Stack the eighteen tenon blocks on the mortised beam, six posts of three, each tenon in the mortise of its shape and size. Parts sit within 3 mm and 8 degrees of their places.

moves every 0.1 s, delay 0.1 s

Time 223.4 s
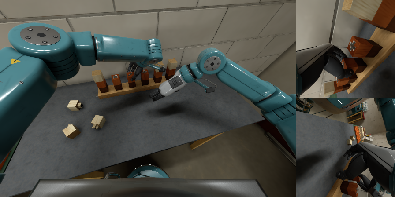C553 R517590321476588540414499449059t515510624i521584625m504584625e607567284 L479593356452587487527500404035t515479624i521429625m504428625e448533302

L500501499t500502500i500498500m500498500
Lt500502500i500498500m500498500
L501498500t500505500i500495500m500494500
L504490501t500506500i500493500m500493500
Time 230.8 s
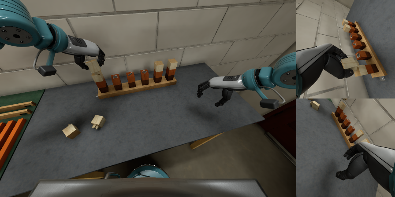C553 R567587313500600501427500569059t515510624i521584625m504584625e636548247 L448562338471586542417500444034t515478624i521429625m504429625e380528267

L525523520520523509500
L523534518516519506500
L515534512509511503500
L508526506504505501500
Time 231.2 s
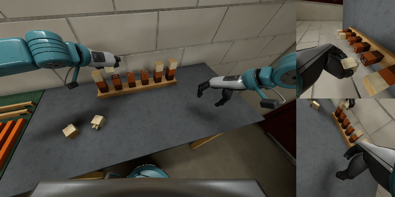C553 R567587313500600501427500569059t515510624i521584625m504584625e636548247 L458572347478567571404499471034t515478624i521429625m504429625e383533272

L503516502
L501509500
hold
L499501500
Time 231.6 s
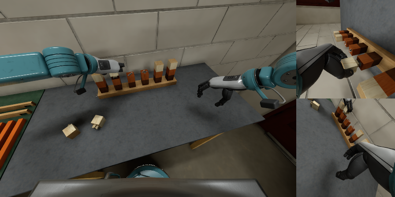C553 R567587313500600501427499569059t515510624i521584625m504584625e636548247 L460578348479566572404499473034t515478624i521429625m504429625e384537274

hold
hold
L500500500
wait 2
L500502500
L499504501499500500500
